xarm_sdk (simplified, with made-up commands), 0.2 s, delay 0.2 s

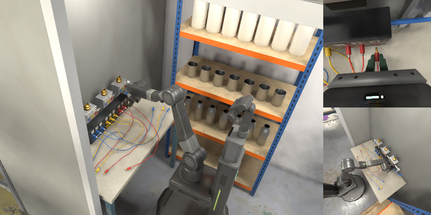R 664 -191 868, 38 0 -93, 0 -100 -1, 12. Base. Camera -249 1150 2256, 33 -68 -66, -88 -47 4
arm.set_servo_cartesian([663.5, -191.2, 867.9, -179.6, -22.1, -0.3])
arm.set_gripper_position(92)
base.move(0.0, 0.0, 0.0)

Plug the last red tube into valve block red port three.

arm.set_servo_cartesian([683.6, -191.1, 868.1, -179.8, -22.5, -0.3])
arm.set_gripper_position(1)
base.move(-0.1, 0.0, 0.0)
